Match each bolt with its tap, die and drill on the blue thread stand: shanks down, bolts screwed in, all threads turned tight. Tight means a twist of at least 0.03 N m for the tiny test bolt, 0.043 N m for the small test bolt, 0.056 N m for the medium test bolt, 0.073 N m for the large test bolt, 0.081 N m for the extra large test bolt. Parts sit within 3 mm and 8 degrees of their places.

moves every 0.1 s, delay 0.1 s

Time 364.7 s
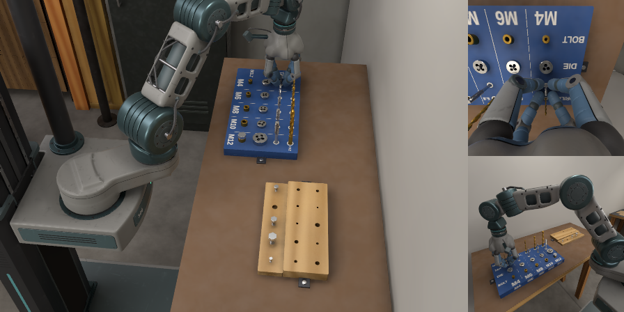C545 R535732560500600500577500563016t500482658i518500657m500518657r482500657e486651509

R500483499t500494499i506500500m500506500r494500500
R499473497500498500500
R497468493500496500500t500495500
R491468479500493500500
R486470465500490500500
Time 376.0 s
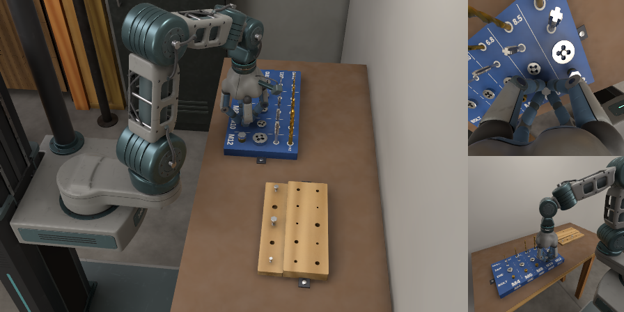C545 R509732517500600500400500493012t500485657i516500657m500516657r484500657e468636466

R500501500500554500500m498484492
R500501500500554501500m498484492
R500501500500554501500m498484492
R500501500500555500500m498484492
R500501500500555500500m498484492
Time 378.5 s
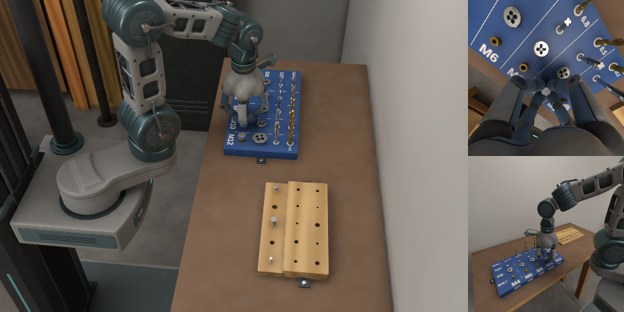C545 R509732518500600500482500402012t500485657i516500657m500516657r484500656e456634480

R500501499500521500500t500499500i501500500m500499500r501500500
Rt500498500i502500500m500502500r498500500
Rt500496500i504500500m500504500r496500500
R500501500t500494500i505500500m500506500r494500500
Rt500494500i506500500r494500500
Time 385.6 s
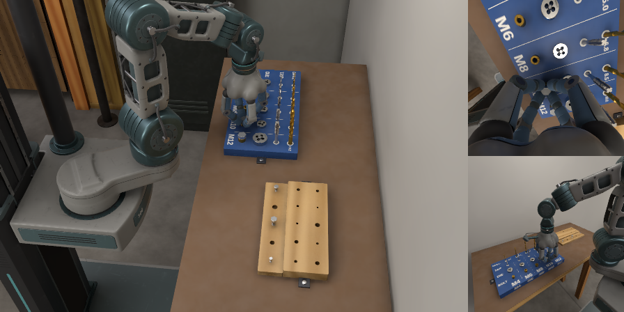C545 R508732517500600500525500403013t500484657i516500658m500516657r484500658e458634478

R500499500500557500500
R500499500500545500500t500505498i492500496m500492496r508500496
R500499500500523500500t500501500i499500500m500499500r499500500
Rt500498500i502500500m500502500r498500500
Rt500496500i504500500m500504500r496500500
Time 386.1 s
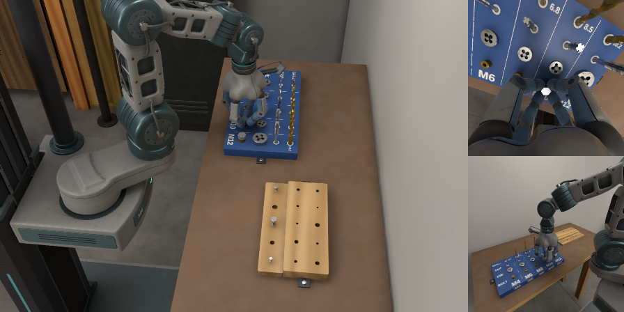C545 R508732517500600501454500411015t500483658i517500658m500517658r483500658e455634482

Rt500494499i506500499m500506499r494500499
hold
Rt500497500m500503500r497500500
Ri501500500
R500500500500487500500
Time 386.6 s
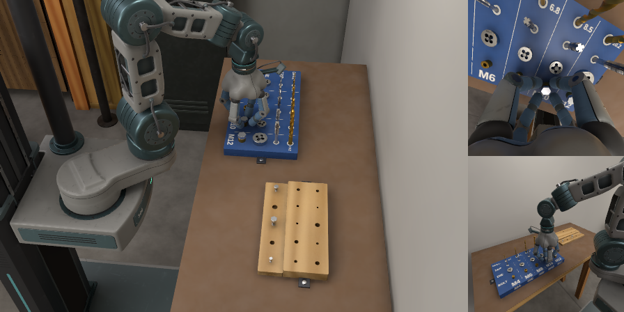C545 R508732517500600500455500411027t500477657i523500657m500523657r477500657e455634482

R500500500500465500500
R500500500500449500500
R500500499500444500500
R500500500500443499500
R500500500500443499500
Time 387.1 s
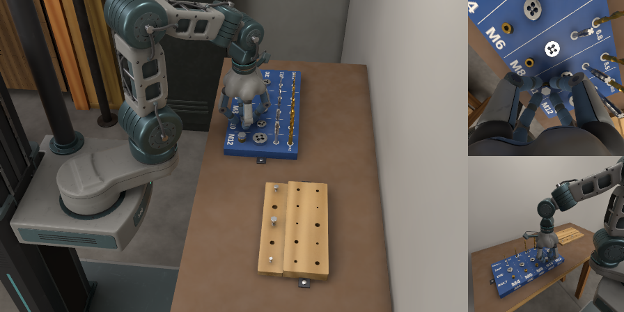C545 R508732517500600500527500404027t500477657i523500657m500523657r477500658e457634479

R499500500500443500500
R500500499500443501500
R500500499500443500500
R500500500500443500500
R500500500500443500500
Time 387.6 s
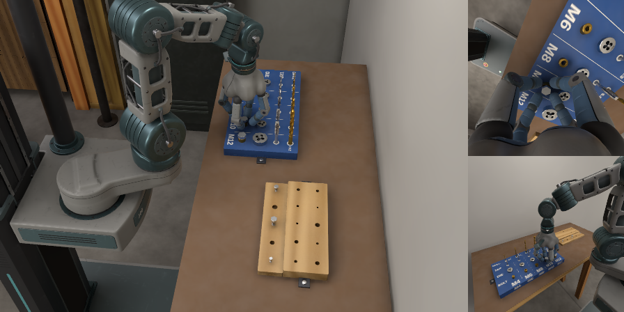C545 R508732517500600500597500476027t500477657i523500657m500523657r477500658e460634474

R500500500500443500500
R500500500500443500500
R500500500500443500500
R500500500500443500500
R500500500500443500500
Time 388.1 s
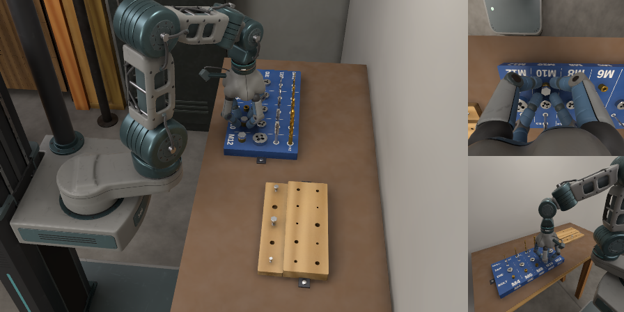C545 R508732517500600500577500564027t500477657i523500657m500523657r477500658e463635471

R500499500500443500500
R500500500500443500500
R500500500500443500500
R500500500500443500500
R500500500500443500500
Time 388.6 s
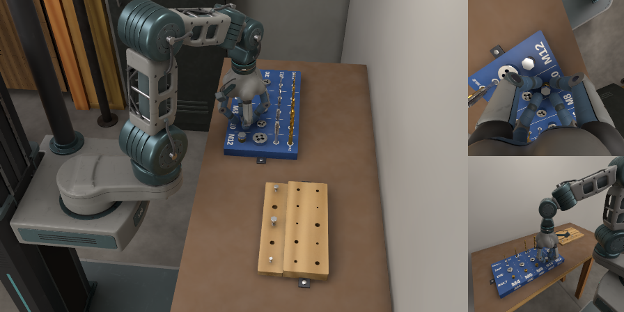C545 R508732517500600500473500596027t500477657i523500657m500523657r477500658e466635469

R500500500500443500500
R500500500500443499500
R500500499500443499500
R500499500500443500500
R500499500500443500500
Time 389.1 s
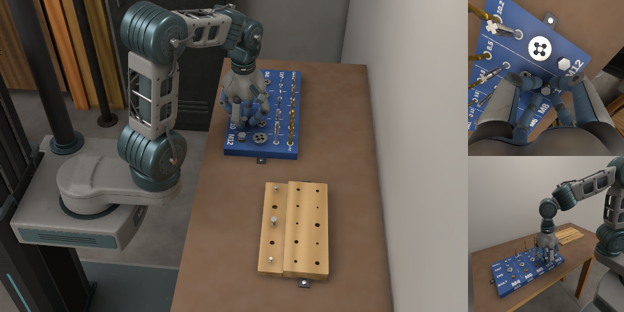C545 R508732517500600500403500525027t500477657i523500657m500523657r477500658e467636467

R500500500500443500500t500505500i495500500m500495500r506500500
R500500500500443500500
R500500499500456500500t500505500i495500500m500495500r506500500
R500500500500478500500t500505500i495500500m500495500r506500500
R500500500t500505500i495500500m500495500r506500500
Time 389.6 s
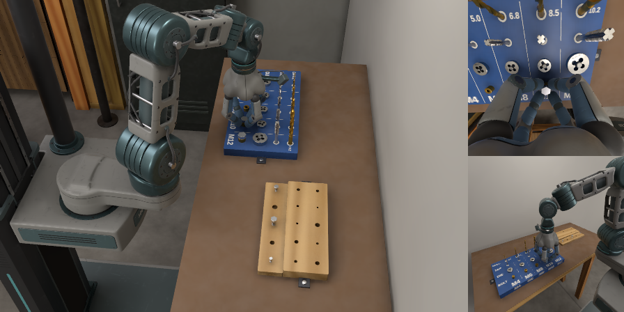C545 R508732517500600500421500439018t500482658i518500657m500518658r482500658e468636466

R500500500500499500500t500499500i497500500m500499500r501500500
Rt500504498i494500497m500493497r507500496
Rt500508495i489500493m500488493r512500492
Rt500511494i485500491m500484491r517500490
R500500500500513500500
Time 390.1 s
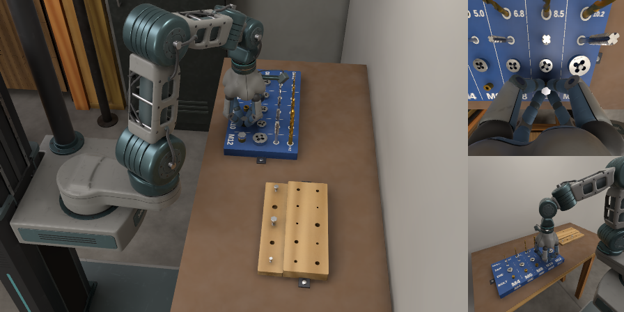C545 R508732517500600500423500437014t500483657i516500657m500516658r484500657e468636466

R500500500500535500500r515500492
R500499500500551500500
R500499500500557500500
R500500500500557500500
R500499500500557500500
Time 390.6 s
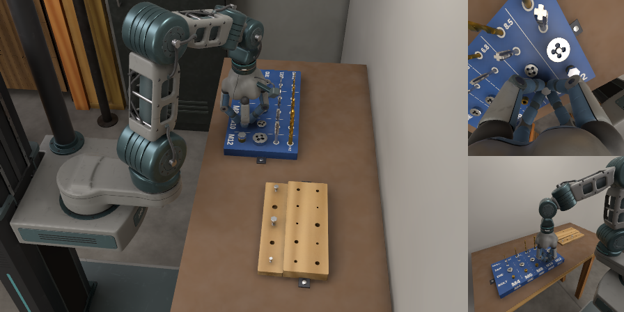C545 R509732517500600500400500496013t500484657i516500657m500516657r485500657e468636467

R500499500500557500500
R500500500500557500500
R499499500500557500500
R499499500500558500500
R500500500500558500500
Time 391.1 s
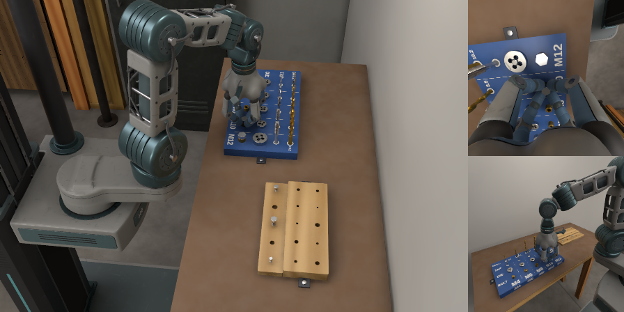C545 R509733518500600500455500589013t500484657i516500657m500516657r485500657e466635468

R500499500500557500500
R500499500500557501500
R499500500500557501500
R499499500500557500500e498500502
R499499500500557500500
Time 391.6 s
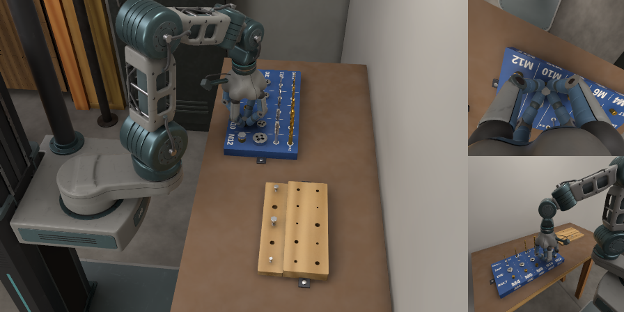C545 R509733517500600500555500583013t500484657i516500657m500516657r485500657e464635470

R500500500500557500500
R500499500500557500500
R499499500500557500500
R499500500500557500500
R500499500500557500500
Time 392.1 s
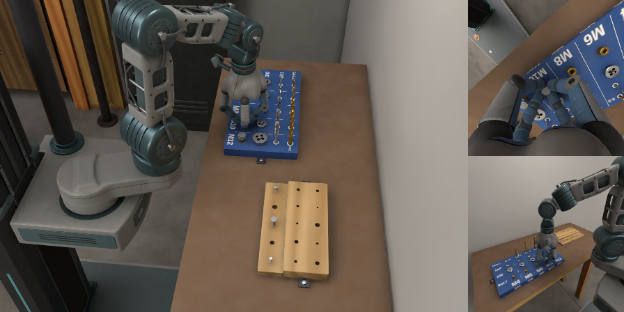C545 R509733517500600500600500504013t500484657i516500657m500516657r485500657e462635472

R500499500500557500500
R500500500500557500500
R500499500500557500500
R500499500500557500500
R500500500500557500500
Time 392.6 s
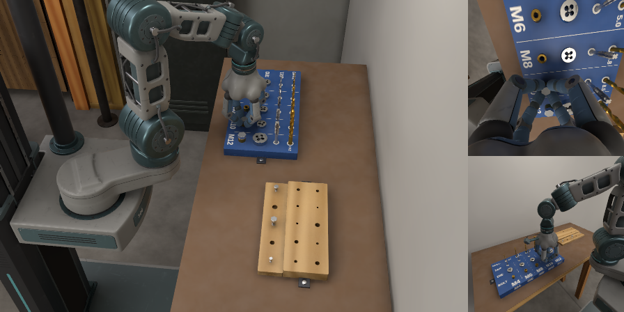C545 R508733517500600500545500411013t500484657i516500657m500516657r485500657e459634477

R500499500500557500500
R500499500500557500500
R500500500500545499500t500504498i493500496m500492496r508500496
R500499500500523499500t500501500i500500499m500501500r501500500
Rt500498500i502500500m500502500r498500500
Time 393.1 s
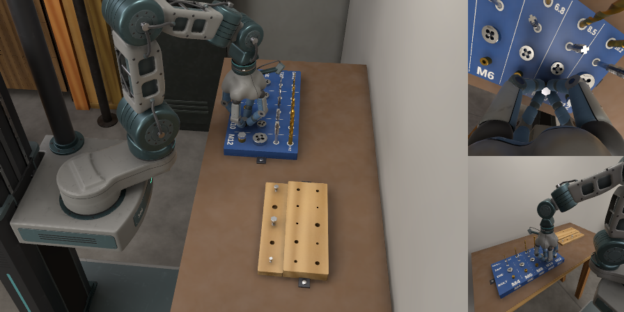C545 R508733517500600500456500410014t500483657i516500657m500516657r484500657e455634482

Rt500496500i504500500m500504500r496500500
Rt500496499i504500500m500504499r496500499
Rm500503500
Rt500498500i502500500m500502500r497500500
Rt500499501m500502500r497500500
R499500500500487500500t500499501i501500500
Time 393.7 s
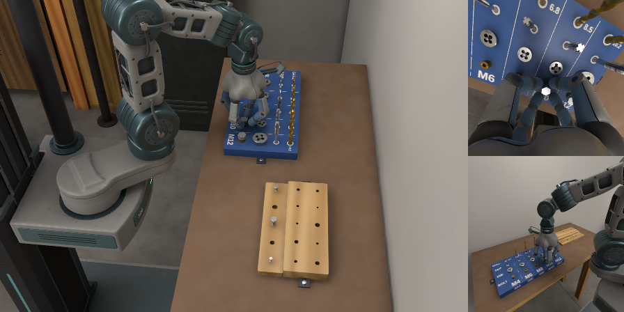C545 R509733517500600500455500411023t500479656i521500657m500521657r480500657e455634482

R500500500500465500500m500501500
R500500500500449500500
R500500499500444500500
R500500499500443500500e510500488
R500500500500443500500
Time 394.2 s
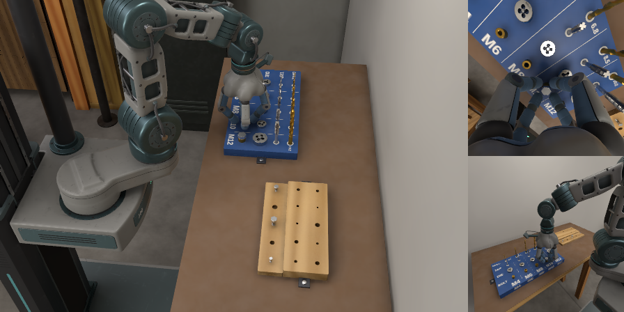C545 R508733517500600500517500401026t500477657i522500657m500523657r477500657e457634479

R500500500500443500500
R500500500500443500500
R500500500500443500500
R500500500500443500500
R500500500500443500500
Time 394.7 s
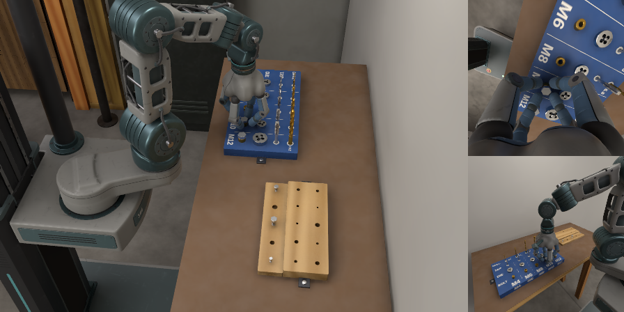C545 R508733517500600500594500465026t500477657i522500657m500523657r477500657e461634474

R500500500500443500500
R500500499500443500500
R500500500500443500500
R500500500500443500500
R500500500499443500500
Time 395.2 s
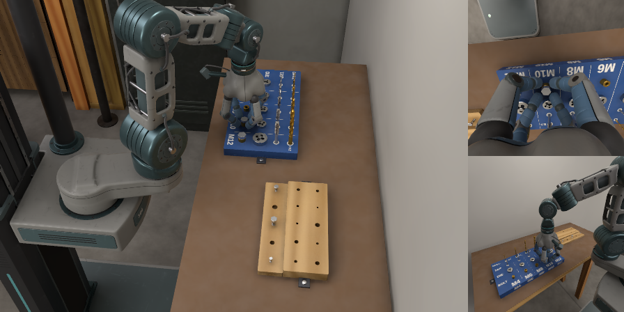C545 R508733517500600500577499564026t500477657i522500657m500523657r477500657e464635471

R500500500499443500500
R500500500500443500500
R500499500500443500500
R500499500500443500500
R500500500500443500500
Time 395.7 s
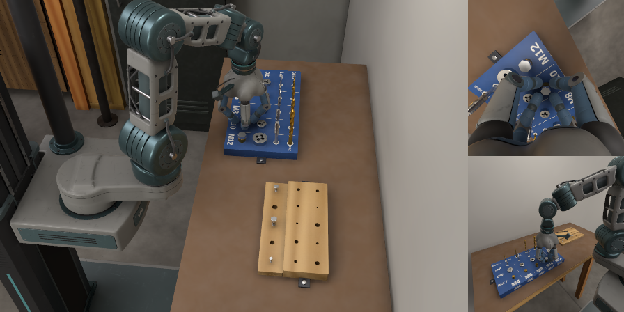C545 R508733517500600500483500599026t500477657i522500657m500523657r477500657e466635469

R500500500500443500500
R500500499500443500500
R500500500500443500500
R500500500500443500500
R500500500500443500500
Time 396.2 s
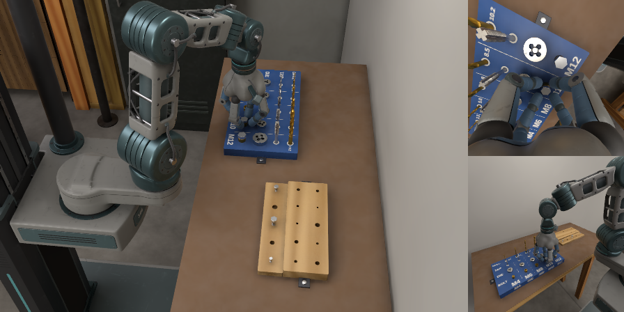C545 R508733517500600500406500535026t500477657i522500657m500523657r477500657e468636467

R500500500501443500500t500505500i496500500m500496500r504500500
R500500499501443500500
R500500499500455500500t500505500m500496500r504500500
R500500500500478500500t500505500i496500500m500496500r504500500
R500500501500494500500t500501500i496500500m500496500r504500500
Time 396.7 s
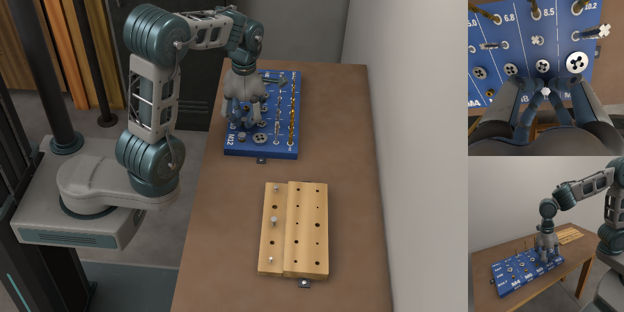C545 R508733517500600500419500441018t500482658i519500657m500519657r480500657e469636466

Ri501500500m500496500r505500500
Rt500502499i499500499m500499499r501500499
Rt500506497i493500497m500495497r506500497
Rt500509496i487500495m500490495r510500495
R500500500500513500500t500510496i486500494m500488494r513500494
R499499500500535500500t500509496i486500493m500487494r513500493
